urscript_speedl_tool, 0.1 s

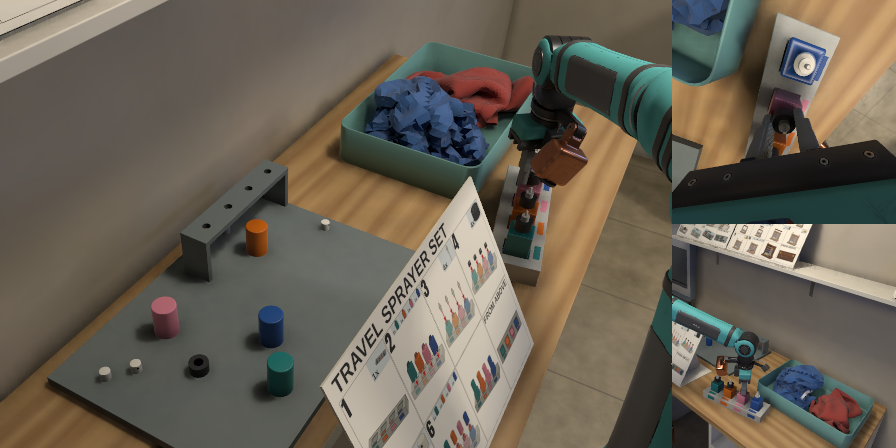R 393 723 1048, 0 100 0, 98 0 22, 28. Base. Camera 824, 3 63 78, 100 -5 0

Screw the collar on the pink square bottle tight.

speedl(in_tool([-0.009, 0.001, 0.000, 0.00, 0.00, -2.00]), a=5)
rq_move(168)
set_base([0.000, 0.000, 0.00])
